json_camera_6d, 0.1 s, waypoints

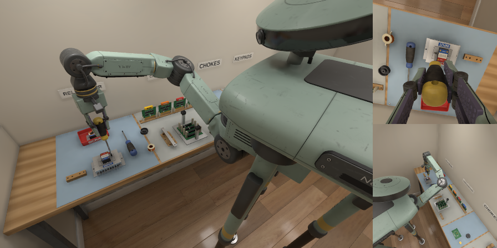R -322 13 647, -3 77 64, -73 42 -53, 30. Base. Camera 637, 3 -77 -64
{"arm": {"position": [-0.322, 0.013, 0.647], "rotation": [0.678, 0.486, -0.551, -0.734, 0.420, -0.533], "gripper": 0.030}, "base": [0.000, 0.000, 0.000]}

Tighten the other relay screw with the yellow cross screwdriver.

{"arm": {"position": [-0.322, 0.015, 0.648], "rotation": [0.237, 0.628, -0.741, -0.971, 0.134, -0.198], "gripper": 0.000}, "base": [0.000, 0.000, 0.001]}
